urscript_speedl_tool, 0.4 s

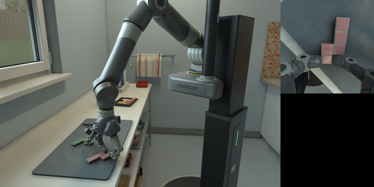R -138 456 732, -1 100 1, -71 -2 70, 20, tips 0 -23 158, 30 124 157, 0 20 160, -30 125 157. Camera 479, 0 26 97, 100 1 0

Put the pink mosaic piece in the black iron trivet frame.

speedl(in_tool([0.000, 0.000, 0.000, 0.00, 0.00, 0.00]), a=5)
rq_move(253)
set_thumb([0.000, 0.003, -0.004])
set_index([0.000, -0.006, 0.004])
set_middle([0.000, -0.017, -0.006])
set_ring([0.000, -0.007, 0.005])
